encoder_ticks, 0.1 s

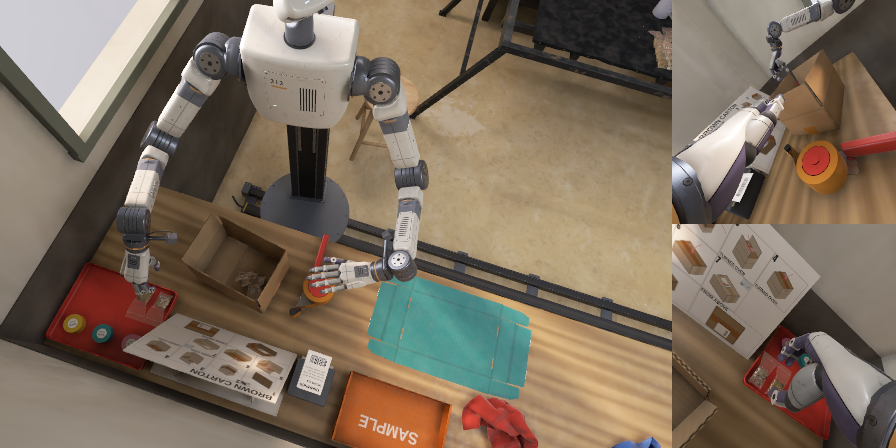R joints 26 34 -12 91 31 -75 16, 614 -349 986, -3 3 -100, 100 -7 -3, 44, tips 15 17 124, 24 77 126, 6 76 125, -10 40 66, -22 39 60. L joints 17 28 -7 86 88 -80 -72, 523 191 963, 10 -41 -91, -21 88 -42, 30, tips 56 -104 74, 27 -144 97, 5 -153 102, -18 -145 97, -40 -123 85. Torso joints 838. Base. Camera 875 156 2241, -38 0 -92, -14 99 6
2341,2436,1909,3088,2397,1195,2225,44,15,17,124,24,77,126,6,76,125,-10,40,66,-22,39,60,2244,2362,1970,3025,3047,1143,1225,30,56,-104,74,27,-144,97,5,-153,102,-18,-145,97,-40,-123,85,838,0,0,2048

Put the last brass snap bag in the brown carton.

2327,2430,1922,2972,2383,1320,2191,44,15,17,124,24,77,126,6,76,125,-10,40,66,-21,39,59,2245,2362,1969,3024,3047,1142,1225,30,56,-104,74,27,-143,98,5,-154,102,-18,-145,97,-40,-122,86,838,0,0,2048
